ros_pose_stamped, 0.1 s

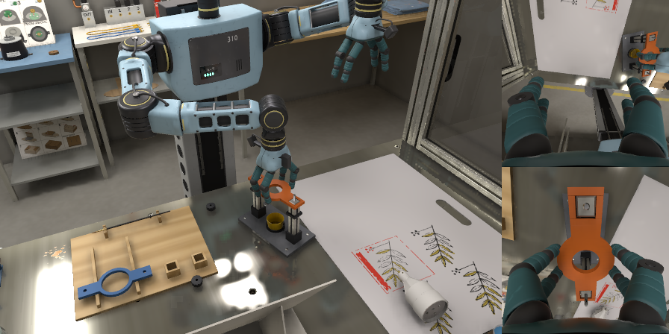R 499 -50 147, 1 2 -100, -21 98 2, 66, tips 19 -40 131, 19 42 131, -19 42 131, -19 -41 131. L 481 216 406, 0 0 -100, 0 -100 0, 112, tips 19 66 131, 19 -66 131, -19 -66 131, -19 66 131. Base. Camera 1202 -488 794, -73 38 -57, 49 87 -4
right_pose: {position: {x: 0.4989, y: -0.0496, z: 0.1474}, orientation: {x: -0.105, y: 0.994, z: 0.009, w: 0.004}}
right_gripper: {position: 0.0664}
right_thumb: {thumb_x: 0.0194, thumb_y: -0.0405, thumb_z: 0.1306}
right_index: {index_x: 0.0186, index_y: 0.0421, index_z: 0.1310}
right_middle: {middle_x: -0.0186, middle_y: 0.0421, middle_z: 0.1311}
right_ring: {ring_x: -0.0186, ring_y: -0.0408, ring_z: 0.1313}
left_pose: {position: {x: 0.4814, y: 0.2156, z: 0.4062}, orientation: {x: 1.000, y: 0.000, z: -0.001, w: 0.000}}
left_gripper: {position: 0.1117}
left_thumb: {thumb_x: 0.0186, thumb_y: 0.0661, thumb_z: 0.1310}
left_index: {index_x: 0.0186, index_y: -0.0661, index_z: 0.1310}
left_middle: {middle_x: -0.0186, middle_y: -0.0661, middle_z: 0.1310}
left_ring: {ring_x: -0.0186, ring_y: 0.0661, ring_z: 0.1310}
base: {forward: 0.0000, left: 0.0000, turn_left: 0.000}

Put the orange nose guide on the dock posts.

right_pose: {position: {x: 0.4986, y: -0.0492, z: 0.1455}, orientation: {x: -0.105, y: 0.994, z: 0.009, w: 0.005}}
right_gripper: {position: 0.0512}
right_thumb: {thumb_x: 0.0185, thumb_y: -0.0177, thumb_z: 0.1271}
right_index: {index_x: 0.0206, index_y: 0.0061, index_z: 0.1230}
right_middle: {middle_x: -0.0166, middle_y: 0.0061, middle_z: 0.1231}
right_ring: {ring_x: -0.0166, ring_y: -0.0048, ring_z: 0.1233}
left_pose: {position: {x: 0.4813, y: 0.2156, z: 0.4062}, orientation: {x: 1.000, y: 0.000, z: -0.001, w: 0.000}}
base: {forward: 0.0001, left: 0.0000, turn_left: 0.000}
